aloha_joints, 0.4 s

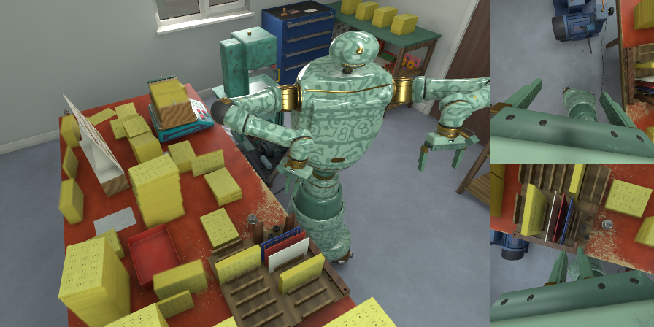R joints 121 56 -117 131 115 -97 141, 390 -261 315, 17 -14 -98, -63 -78 0, 19. L joints 122 60 -100 126 130 -106 100, 406 246 413, 25 0 -97, 1 -100 0, 110. Torso joints 387. Base. Camera 1126 -437 1156, -73 1 -68, 6 100 -4
[2.136, 1.042, -1.739, 2.203, 2.273, -1.854, 1.750, 1.00, 2.104, 0.983, -2.049, 2.278, 2.001, -1.699, 2.461, 0.18, 0.387, 0.000, 0.000, 0.000]

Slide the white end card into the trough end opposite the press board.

[2.136, 1.041, -1.739, 2.202, 2.274, -1.854, 1.750, 1.00, 1.917, 0.871, -2.041, 1.970, 1.954, -1.537, 2.460, 0.18, 0.387, 0.000, 0.000, 0.000]
